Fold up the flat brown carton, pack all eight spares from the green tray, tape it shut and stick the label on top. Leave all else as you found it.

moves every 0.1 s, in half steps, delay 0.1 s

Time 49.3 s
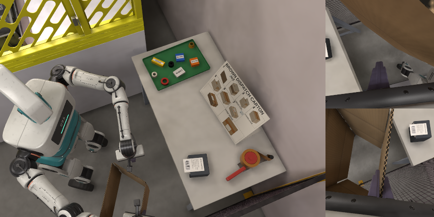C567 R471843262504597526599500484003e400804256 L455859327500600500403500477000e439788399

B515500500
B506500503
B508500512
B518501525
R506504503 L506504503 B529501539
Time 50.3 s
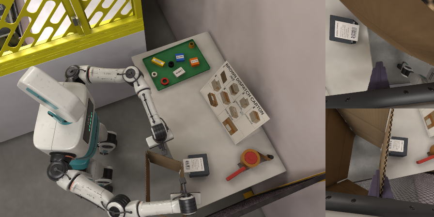C567 R524843293497597526600500510003e461803273 L493859352500600500411500454000e459788421

B552503570
L499500501 B548503565
B543503558
B536502549
R497496497 B527501537
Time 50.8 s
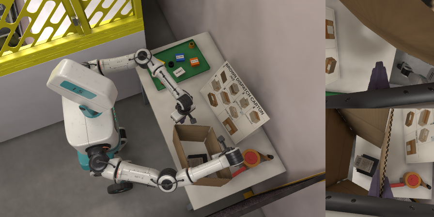C567 R564843338491597524594500534003e505803301 L519859387500600500425500433000e468788445

L497498497 B517500524
B507500510
R497498494 L497498494
R497498494500502500500 L499498496
hold
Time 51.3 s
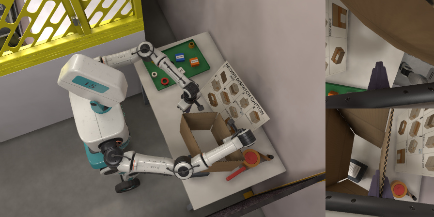C567 R571843349490597524592500540003e512804306 L523859396500600500430500429000e469788448

R500500503
hold
hold
hold
L508480538500488500500
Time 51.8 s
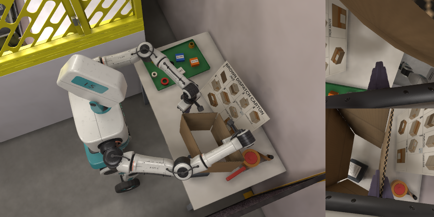C567 R571843349490597524592500539003e512804307 L523859396500600500430500429000e469788448

R497498503 L512460576500476500500
R489496517500508500500 L514454592500474500500
R479494533500514500500e498506482 L514454589500474500500
R475494537501516501500 L515454588500472500500
R472494540500518503500e498498484 L515454588500472500500
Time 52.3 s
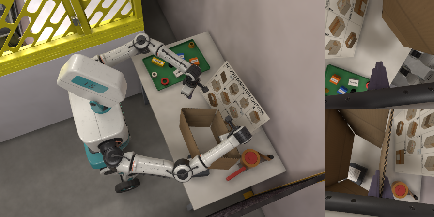C567 R567842355493597524595499531003e512805304 L527847419500600500449500414000e464783461

R464500557500524503500e496502484 L514456589500474500500
R454504570501530501500e499516493 L514456589501474501500e483482517
R450516574501532501500 L515454588501474501500e485480510
R451528576501532501500 L514458580500476500500
R453542571500530503500 L508476552501484499500
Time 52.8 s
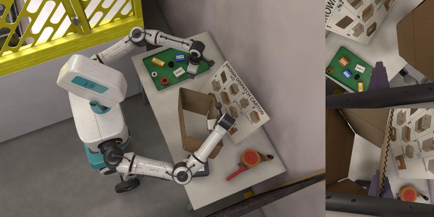C567 R555846373500597525600499503003e511810302 L531835443500600499472499404000e460779466

R456548568500530503500
R458556563501528501500
R463562558501526501500
R469570546501520501500
R478572534501514501500
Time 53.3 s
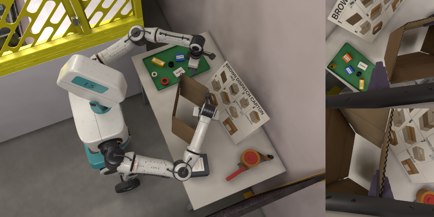C567 R544862390506597524597500478003e511819308 L531834445500600500475500403000e460779466

R489554517
R496528504503502500515
R499510499503500500509
R499502499500500500500
R500502500
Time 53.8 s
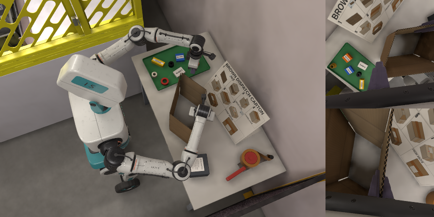C567 R543870392507597525597500474018e510823308 L531834445500600500474500403000e460779466

R501500501500500500506
hold
hold
hold
hold
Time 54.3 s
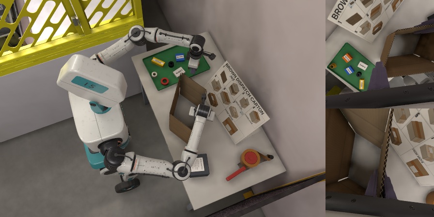C567 R543870392507597525597500474024e510823308 L531834445500600500474500403000e460779466

hold
R500494497
R497458489
R494420480
R491406475 L500498500
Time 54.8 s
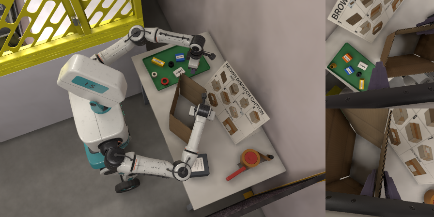C567 R542861390507597525597500474024e511819306 L531834445500600500474500403000e460779466

R493404473
R494404475
R494412477
R496446487e501464496
R499484496
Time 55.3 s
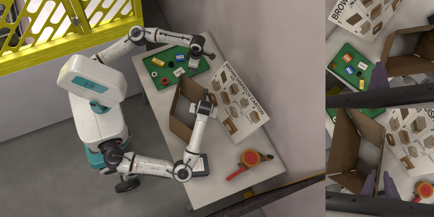C567 R541838384507596525597500474024e512807304 L531834445500600500474500403000e460779466

hold
hold
hold
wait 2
R497500500
hold
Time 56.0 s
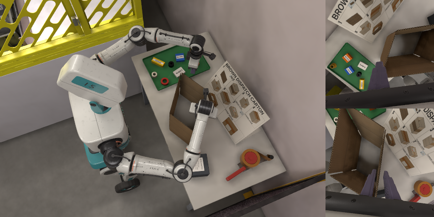C567 R540838384507597525597500474024e512807304 L531834445500600500474500403000e460779466

L497500500
hold
L500500500
R490488487499494504494e500484492 L501508501
R468464464493482513500e496452482 L503522503
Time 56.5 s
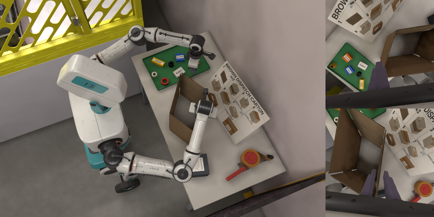C567 R539837383505597525597501476024e512806303 L531834445500600500474500403000e460779467

R453454448489476517486e493436476 L503530503
R448464444487476519500e488442472 L504530501
R448488444486474520476e488458475 L504530501
R450510445488474521500e488476472 L503532503
R453532448489476520500e488484469 L504532504
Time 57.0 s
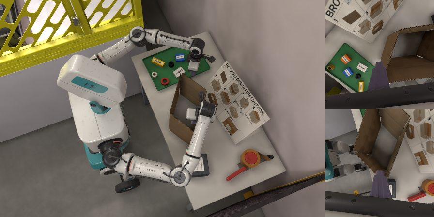C567 R526831368483598512599517499000e509793295 L532843446500600500474500403000e460783468

R457552450487476519500e488486472 L504530504
R467570462492482514500e491502475 L503532503
R484586482e496522479 L503532503
R503572506 L494524492
R526534531499500501500 L477512469
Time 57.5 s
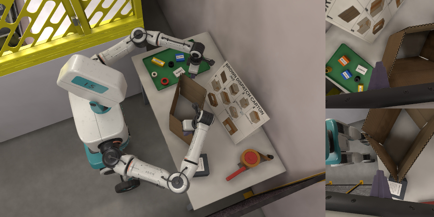C567 R519850360473596504596527510000e507795290 L532851446500600500474500403000e461787470

R533510546 L468506455
R527508549 L471506455
R523516548 L475514454499500501500
R518524548 L478522454e504500496
R510530547 L480532458e504502496
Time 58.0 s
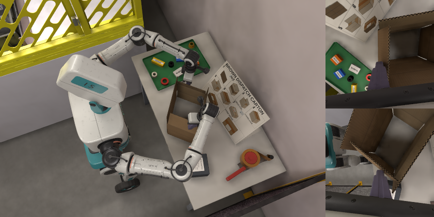C567 R526853373472596502596528510000e511796304 L525853434501600501475501403000e459786471

R505534544 L484538462
R503540537 L487540468
R503542531 L491542475
R502542533 L493544473
R499542538 L491546461
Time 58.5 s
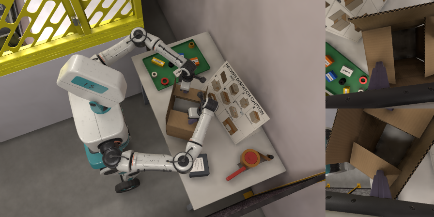C567 R527863382472596502596528510000e513800313 L522863427501600501475501403000e461789470

R499540533 L491544463
R502538516 L494540483
R503530503 L500532497
R503518500
hold
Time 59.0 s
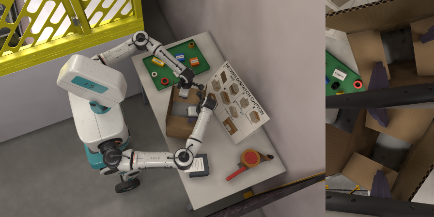C567 R527870386472596503596527510000e513804316 L521871423500600500475501403000e462793469

hold
L500506500
R500502500 L493494507499496501500
R499498499501498499500 L482472521499490501500e480474523
R496496499 L479466519500488500528e482474521
R494494497500498500500 L484482490e494486503
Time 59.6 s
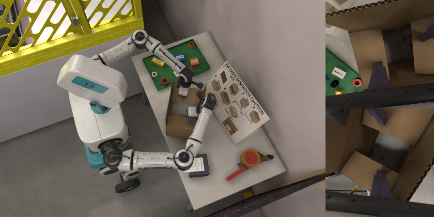C567 R527870386473596503596527511000e513803316 L518867425500600500479500402000e459789472

R496496496500496500500 L491498469500498500540
R497496497500496500500 L494502460500500500540
R494496497 L494502463500500500540
R493494499499496501500 L493502465499500501540
R494496497 L494502463499500501540
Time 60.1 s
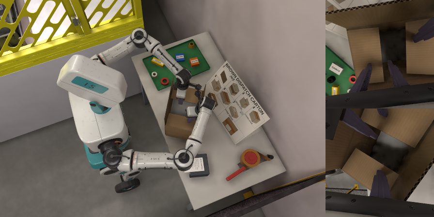C567 R525868386473596502595527513000e513803316 L515865417501600500481500402069e462788468

R496496499500498500500 L494502463499500501533
R503474491503498500500 L495502473
R513438481506500503500 L497502486
R520412477509498503500
R522404483511494503500
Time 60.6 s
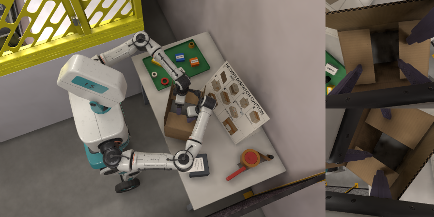C567 R526858383472596504595527516000e512798312 L514865410500600500481500402112e464788465

R527406498514486503500
R531414514517478503500
R537438533518472501500
R546470553516468498500
R543494559513472496500
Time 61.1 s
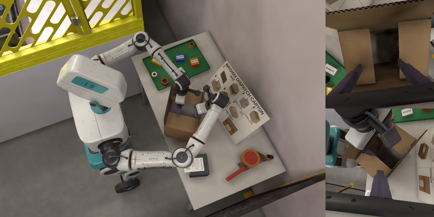C567 R535836386468594513589525538000e511791323 L514865410500600500481500402112e464788465

R533506549508480494500
R527510538507486496500
R527510535507486496500
R526512534506488494500
R514520522501492496500
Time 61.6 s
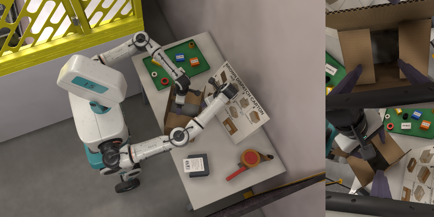C567 R544838398468594515581519555000e506790345 L514865410500600500481500402112e464788465

R506530508
R504526501501500499500
R501514499
R489508503
R476508505
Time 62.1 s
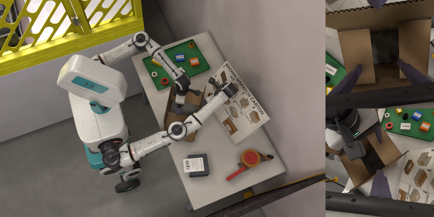C567 R545842400469594516580517557000e508793343 L514865410500600500481500402112e464788465

R466510506500500503500
R459516508
R456520508501500507500
R455526509504500510500
R455532509504500513500
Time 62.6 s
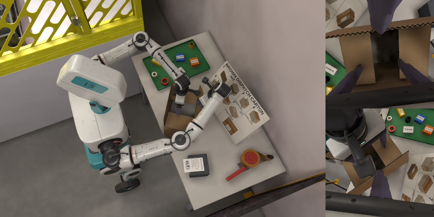C567 R535844402467593517580518557000e511796333 L514865410500600500481500402112e464788465

R456538508507500515500e508528474
R459546516510500518500
R466550523513500518500
R480550514516502513500
R494546497517504508500
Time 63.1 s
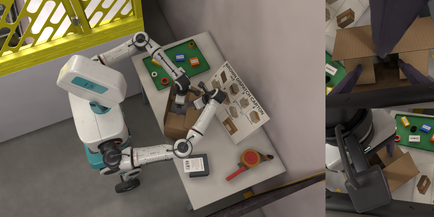C567 R524855406454585525577524559000e512806327 L514865410500600500481500402112e463788465

R513538484517504505500 L500504497500500500500
R527532481514504505500 L500504500
R524528487510504501500
R514526494506502497500 L499500501500502500460
R510518496 L497464497500514497460
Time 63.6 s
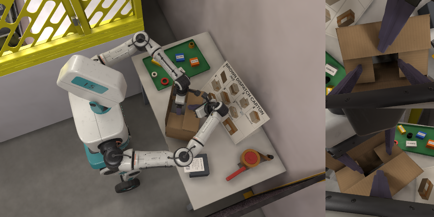C567 R527862404451578539578519560000e513813319 L514865410501600500481500402112e463788465

L496422493499526493460e485458507
L493412490498532490500e480450509
L489424489500532489460
L484438487501532487460
L481448485503532486460
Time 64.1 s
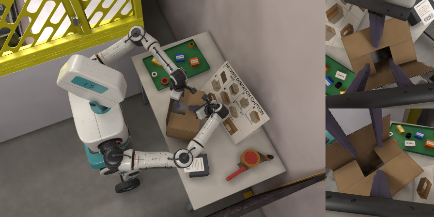C567 R528862404452578539578518560000e513813319 L512846408510600498456503410041e458778468

L479456485503532486468
L476462485501534484500
L469474489503532483500
L462490493504530482500
L458500495504528482500e472488529
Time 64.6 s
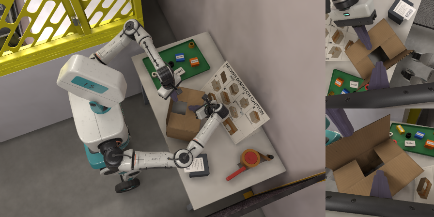C567 R528862404452578539578518560000e513813319 L504836404525597496432514428000e452773474

L452508495504528482500
L453514496505528480500
L458520498507526482500
L469548498504518487500
L484574499501508496500
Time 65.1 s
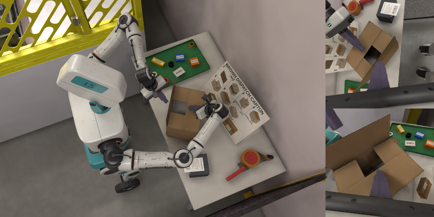C567 R528862404452578539578518560000e513813319 L492840403541591493420532449000e447774481

L513558496
L538524492
L547508492
L544508495e513504487
L544516495
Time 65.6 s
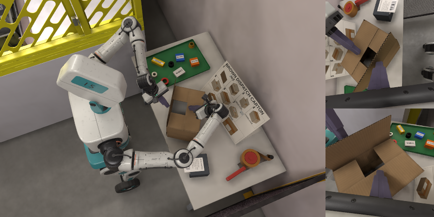C567 R528862404452578539578517560000e513813319 L498850401541591492420532450000e451779478

L545526497
L549532495
L551536494
L558534492
L564528489
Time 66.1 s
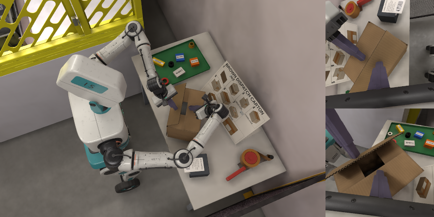C567 R529862403453579540578517560000e513813319 L510856399541591492419532450000e457784474

R494510500499500501500 L548530491
L524536493
L513528496
hold
hold
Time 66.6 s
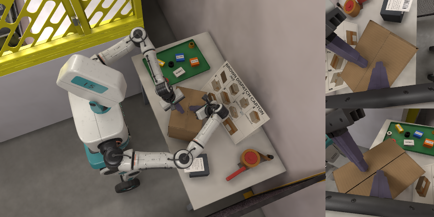C567 R529863403453579540579517559000e513813319 L517863398541591492419532450000e460788470

hold
R506472497 L490466502e489474506
R516436496 L476426505e476452516
R524416495 L466410509e471450519
R520416497 L466408512500500500514e468454519
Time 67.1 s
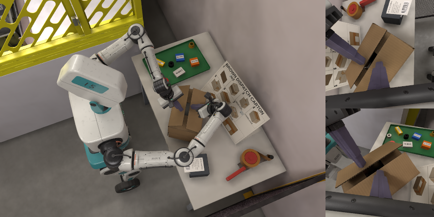C567 R532851402452579539578518560000e513807321 L513850398542591492420533450000e456780473

R503424497 L466420529500500500507
R480434500 L470434551500500500515
R456446505 L473452574
R438456506 L476468588500500503518
R425464508 L477476592e430508563
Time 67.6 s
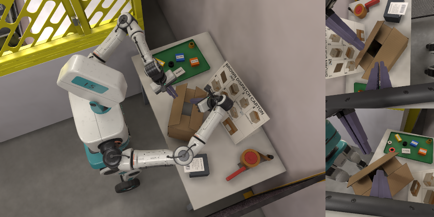C567 R524834403453579539578517559000e513800318 L505833414542591492420532450021e442776486

R421470509 L480478592500500500509e427510557
R418472509 L480478592
R422474508 L480478587
R453484505 L488486552501500501500
L496496516
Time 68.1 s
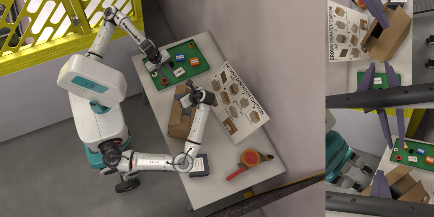C567 R504827405453579539579517559000e512798312 L500828437542590491419532450030e424780499

R501500499
hold
hold
B500500496
B501500489
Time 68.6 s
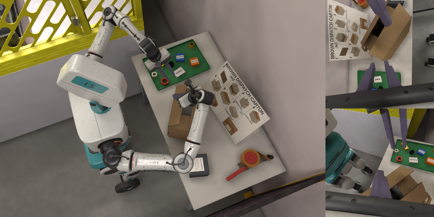C567 R505827405453579539579518559000e512798311 L500828436541591491419532451030e425780499

B501500480
B502500472
R500500497 L501500499 B503500465
B503500458
R501502499 B504500452
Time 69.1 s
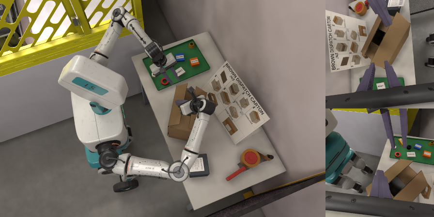C567 R509827393457579545585518550000e506798299 L508828425540591487414532460030e441780496

B504500446
B505500440
B505499434
L500500497 B505499430
R500500497 L500500497 B505500426
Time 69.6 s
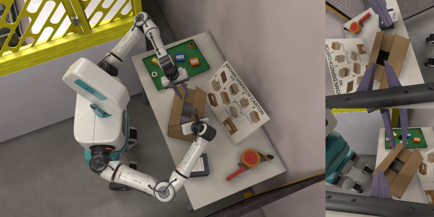C567 R514827367469579553594518528000e488798277 L521828398536591478407532482030e473780483

B506500423
B506500421
R500500500 B506499420
B506499420
B506500420
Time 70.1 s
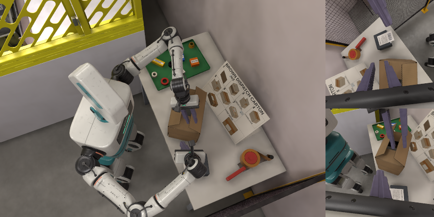C567 R511827334487579560598518498000e459798256 L527828362527591468406532511030e507780458

B506500421
B506500422
B506499425
B506499429
B505500433
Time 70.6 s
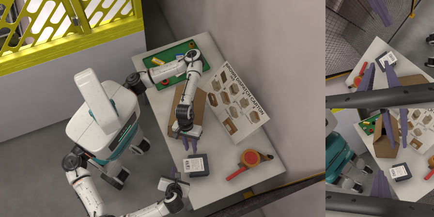C567 R499827305505579562594518469000e427798246 L523828327517591461413532538030e531780424

B505500437
B504500442
B504500449
B503500455
R501500501 L501500501 B503500462
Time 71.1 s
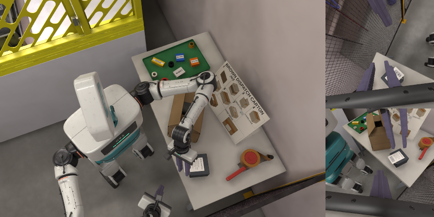C567 R485827287518579559585518450000e402798244 L513828303508591459423532556030e542780396

R501500501 B502500470
L501500501 B502500477
B501500485
R501500501 L501500501 B501500493
hold
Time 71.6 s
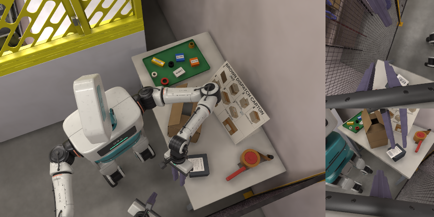C567 R480827281523579557581518444000e393798245 L508828295505591458428532562030e545780386

R501500501
hold
hold
L535528509510502493505
L571554519520502488504
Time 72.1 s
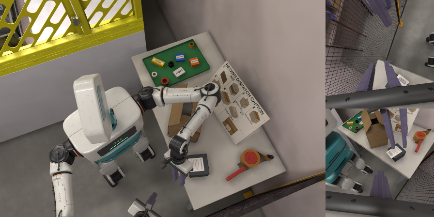C567 R480827281523579557581518444000e394798245 L512830296507592461429532563030e545781386

L582564522521502487500
L581562523522504486500
L578562523524504484500e503512494
L579562522522502486505e501510493
L581560523521502484500
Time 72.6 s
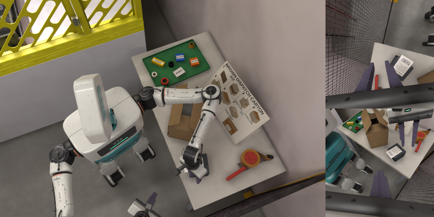C567 R480827281523579557581518444000e394798245 L534848302518597481435526571034e547786386

L581560523521502484509
L579558522522502486500
L581558520522502486503
L579560522522504483500
L581560523522504483503e498512476
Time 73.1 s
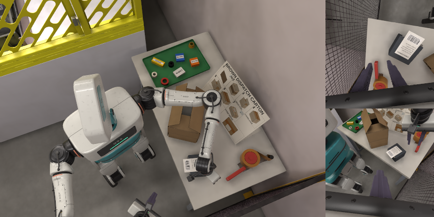C567 R480827281523579557581518444000e394798245 L557865309531595502440518578046e547792381

L579558522521502484500
L581556520521502484500
L581556520521504484500
L579556522521504484500
L578556520521504484500
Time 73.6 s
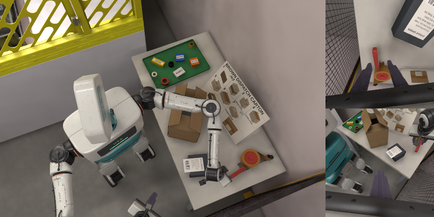C567 R480827281523579557581518444000e394798245 L579881315544587520444509583049e546799373

L579556519521504484503
L579558519520504486500
L574552516520502486500e480542449
L545530508513502490500
L513510501
